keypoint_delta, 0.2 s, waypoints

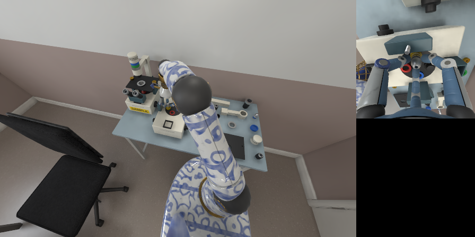R -65 572 503, -3 100 1, 78 2 63, 27, tips 0 -21 146, 19 11 146, -18 11 146. Base. Camera 716, 0 83 56, 100 0 0

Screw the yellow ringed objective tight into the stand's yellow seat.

R503496500499501491505501505t500496500i502501501m497501501 B500500500
